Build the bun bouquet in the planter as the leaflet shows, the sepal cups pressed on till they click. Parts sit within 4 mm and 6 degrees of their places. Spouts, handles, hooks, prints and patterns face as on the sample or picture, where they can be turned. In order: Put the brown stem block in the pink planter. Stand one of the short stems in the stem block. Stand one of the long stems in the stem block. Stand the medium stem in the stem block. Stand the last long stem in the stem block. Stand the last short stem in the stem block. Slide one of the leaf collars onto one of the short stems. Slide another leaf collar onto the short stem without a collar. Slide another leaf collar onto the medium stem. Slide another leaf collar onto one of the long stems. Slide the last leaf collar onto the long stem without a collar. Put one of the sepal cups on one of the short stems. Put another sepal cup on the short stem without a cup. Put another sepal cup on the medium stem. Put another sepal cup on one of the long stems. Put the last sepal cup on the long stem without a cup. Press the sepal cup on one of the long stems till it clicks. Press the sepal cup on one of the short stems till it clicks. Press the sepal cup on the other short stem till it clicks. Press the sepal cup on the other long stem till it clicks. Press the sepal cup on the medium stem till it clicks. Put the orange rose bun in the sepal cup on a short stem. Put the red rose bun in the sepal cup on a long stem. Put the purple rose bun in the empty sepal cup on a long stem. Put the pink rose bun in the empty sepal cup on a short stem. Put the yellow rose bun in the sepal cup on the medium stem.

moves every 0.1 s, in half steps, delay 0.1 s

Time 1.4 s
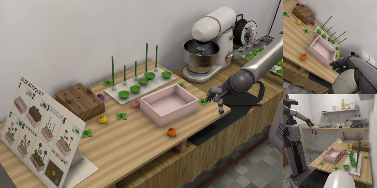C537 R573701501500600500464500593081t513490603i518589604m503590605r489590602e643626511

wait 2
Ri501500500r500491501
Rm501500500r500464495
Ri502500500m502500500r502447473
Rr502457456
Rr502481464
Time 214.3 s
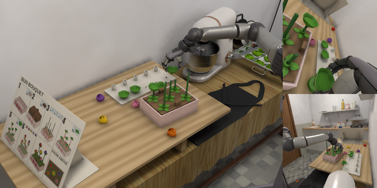C537 R543727607500600500401500487046t513507605i520565605m505565605r492536547e639684625

R514444409500472500500
R511464438500480498500
R506480466
hold
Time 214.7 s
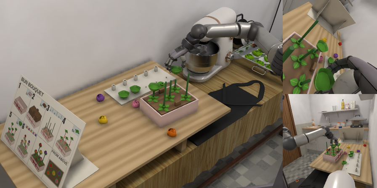C537 R545718593500600500404500472046t513507605i520565605m505565605r492536547e636684625

hold
hold
hold
R502510496500502500500
R504522494500504500500
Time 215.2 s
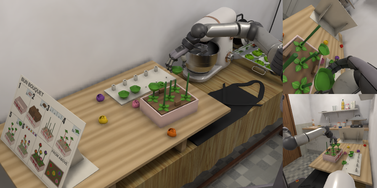C537 R545718592500600500404500471046t513507605i520565605m505565605r492536547e636683624

R506532492
R506532492502504500500
R504528494
R502520496
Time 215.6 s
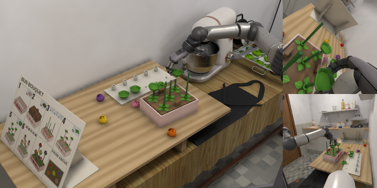C537 R546723591500600500404500473046t513507605i520565605m505565605r492536547e637684625

R500512498
R498508500500502500500
R498506500
R496506500
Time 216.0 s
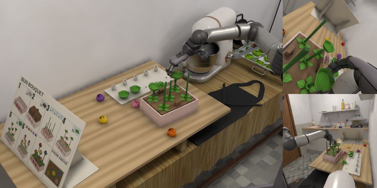C537 R546725591500600501403500474046t513507605i520565605m505565605r492536547e637684625

R496508500t499509500
R496508500
R498510500
R500510500
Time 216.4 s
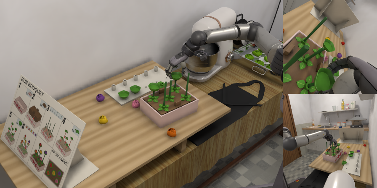C537 R545726591500600500403500474046t512507605i520565605m505565605r492536547e636684625

R502510502
R504508504
hold
Rt501510500
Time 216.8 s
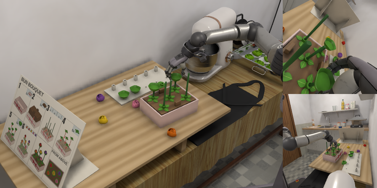C537 R545728592500600501403501474046t512507605i520565605m505566605r492536547e637684625

hold
R500498498
hold
hold
Rt501505500i500498500m500497500
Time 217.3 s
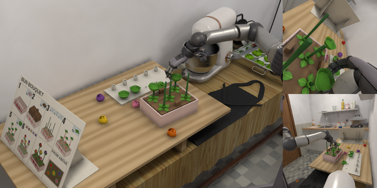C537 R545728592500600500403501474046t512507605i520565605m505566605r492536547e637684625

R500496498t499500500i500499500m500499500
R500494498t500498500i500501500m500501500
R500490498t500497500i500503500m500503500
R500480498t500497500i500504500m500504500
